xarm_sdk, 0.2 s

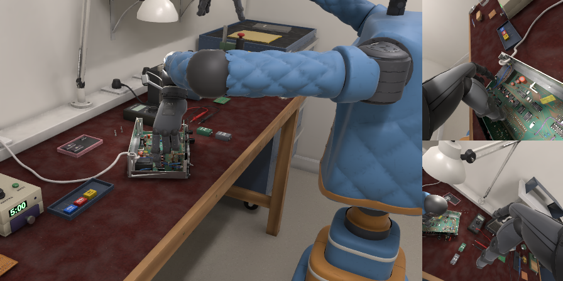R 498 19 375, 0 0 -100, 100 0 0, 96, tips 17 -13 122, 29 106 124, 6 107 125, -18 107 121. L 513 271 54, -5 -16 -99, 25 -96 15, 54, tips 17 1 124, 28 -94 125, 6 -44 75, -13 -40 67. Camera 31 1116 546, 36 -83 -42, -90 -42 7
right.set_servo_cartesian([498.5, 19.4, 374.6, -179.8, 0.1, 90.0])
right.set_gripper_position(850)
right.move_thumb(16.8, -12.7, 121.9)
right.move_index(29.1, 105.9, 123.5)
right.move_middle(5.6, 107.0, 124.6)
right.move_ring(-18.0, 106.8, 121.1)
left.set_servo_cartesian([513.3, 270.9, 54.4, 171.6, 4.9, 14.1])
left.set_gripper_position(477)
left.move_thumb(16.5, 1.3, 123.9)
left.move_index(27.9, -94.0, 124.9)
left.move_middle(5.6, -43.9, 75.0)
left.move_ring(-13.1, -40.2, 66.7)

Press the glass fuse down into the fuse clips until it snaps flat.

right.set_servo_cartesian([497.7, 19.1, 375.3, -180.0, 0.1, 90.0])
left.set_servo_cartesian([504.6, 265.9, 83.6, 171.4, 5.0, 14.0])
left.set_gripper_position(475)
left.move_thumb(16.6, 0.4, 123.9)
left.move_index(27.7, -94.1, 124.9)
left.move_middle(5.6, -44.0, 74.3)
left.move_ring(-13.3, -39.9, 67.1)
